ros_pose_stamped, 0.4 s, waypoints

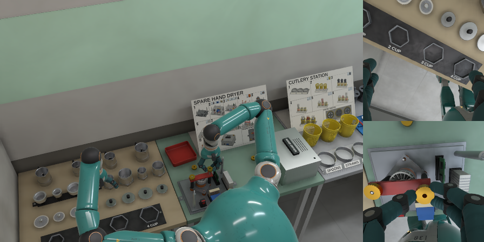R 336 -156 997, 1 -2 -100, -42 -91 1, 18, tips 0 -18 145, 12 17 147, -12 17 146. L 484 328 1085, 0 0 -100, 0 -100 0, 126, tips 0 75 145, 12 -74 147, -12 -74 147. Base. Camera -430 704 2346, 55 -49 -68, -67 -74 -1
right_pose: {position: {x: 0.3360, y: -0.1564, z: 0.9969}, orientation: {x: 0.977, y: -0.215, z: 0.007, w: 0.007}}
right_gripper: {position: 0.0175}
right_thumb: {thumb_x: 0.0000, thumb_y: -0.0178, thumb_z: 0.1451}
right_index: {index_x: 0.0115, index_y: 0.0168, index_z: 0.1466}
right_middle: {middle_x: -0.0115, middle_y: 0.0168, middle_z: 0.1461}
left_pose: {position: {x: 0.4844, y: 0.3278, z: 1.0852}, orientation: {x: 1.000, y: 0.000, z: 0.000, w: 0.000}}
left_gripper: {position: 0.1261}
left_thumb: {thumb_x: 0.0000, thumb_y: 0.0751, thumb_z: 0.1454}
left_index: {index_x: 0.0115, index_y: -0.0740, index_z: 0.1466}
left_middle: {middle_x: -0.0115, middle_y: -0.0740, middle_z: 0.1466}
base: {forward: 0.0000, left: 0.0000, turn_left: 0.000}

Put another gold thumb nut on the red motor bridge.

right_pose: {position: {x: 0.3356, y: -0.1558, z: 0.9860}, orientation: {x: 0.976, y: -0.217, z: 0.005, w: 0.002}}
right_gripper: {position: 0.0032}
right_thumb: {thumb_x: 0.0000, thumb_y: -0.0060, thumb_z: 0.1408}
right_index: {index_x: 0.0115, index_y: 0.0069, index_z: 0.1435}
right_middle: {middle_x: -0.0115, middle_y: 0.0078, middle_z: 0.1431}
base: {forward: -0.0006, left: -0.0001, turn_left: 0.000}
